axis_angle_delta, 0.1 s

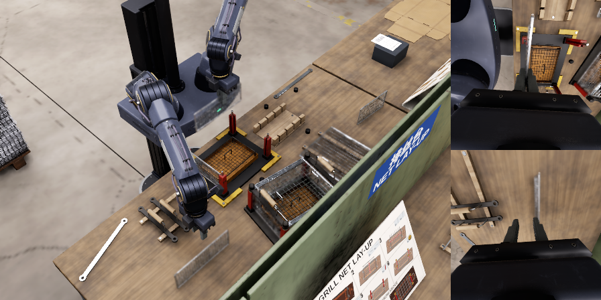R 586 -437 139, 0 0 -100, 100 -2 0, 30. L 293 -33 240, 0 1 -100, 100 -3 0, 4. Base. Camera 1244 -926 1430, -48 46 -75, 71 70 -4

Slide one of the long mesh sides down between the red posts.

right position: 0.0 0.0 0.0
left position: -0.5 -3.7 -0.8; rotation: -0.57 0.38 0.73 0.7; gripper: 0.0
base: 0.0 0.0 0.0
